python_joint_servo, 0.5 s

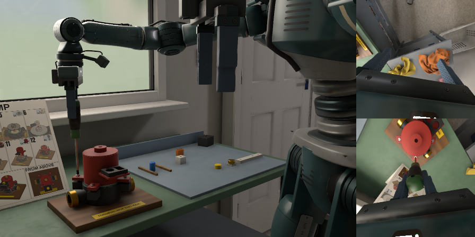R joints 77 22 -72 54 73 -93 28, 608 -192 252, 0 0 -100, -3 100 0, 31. L joints 102 72 -90 127 100 -97 56, 345 282 365, 0 0 -100, 0 100 0, 110. Torso joints 493. Base. Camera 451 739 393, -12 -98 -17, -99 13 0
right.servo_j([1.344, 0.380, -1.255, 0.947, 1.266, -1.626, 0.492])
right.gripper.move(0.031)
left.servo_j([1.787, 1.256, -1.571, 2.221, 1.749, -1.693, 0.976])
left.gripper.move(0.110)
torso.move(0.493)
base.move(0.000, 0.000, 0.000)

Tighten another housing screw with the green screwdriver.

right.servo_j([1.312, 0.393, -1.199, 0.983, 1.219, -1.654, 1.710])
right.gripper.move(0.022)
left.servo_j([1.789, 1.255, -1.569, 2.219, 1.752, -1.696, 0.976])
torso.move(0.492)
